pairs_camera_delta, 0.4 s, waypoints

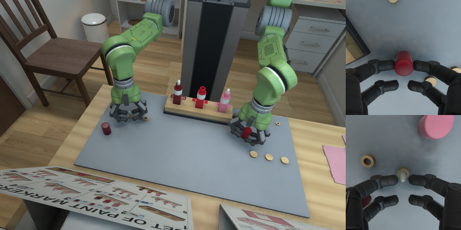R -155 10 722, -3 72 70, 98 -11 15, 15, tips 19 -15 130, 18 16 131, -18 16 130, -18 -16 130. L 246 74 686, -4 65 76, 77 50 -39, 23, tips 18 20 131, 18 -19 131, -18 -15 130, -18 15 129. Base. Camera 1326, 4 -65 -76

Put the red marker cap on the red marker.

R: position x=+0 y=+5 z=+6 rotation rx=-0.2 ry=+0.0 rz=+0.1 grip=-8 thumb thumb_x=+0 thumb_y=+2 thumb_z=-1 index index_x=+0 index_y=-5 index_z=-1 middle middle_x=+0 middle_y=-4 middle_z=-1 ring ring_x=+0 ring_y=+4 ring_z=-1 | L: position x=+0 y=+0 z=+0 grip=-4 thumb thumb_x=+0 thumb_y=-1 thumb_z=-1 index index_x=+0 index_y=+3 index_z=-1 middle middle_x=+0 middle_y=+0 middle_z=+0 ring ring_x=+0 ring_y=+1 ring_z=+0 | base forward=+0 left=+0 turn_left=+0.0
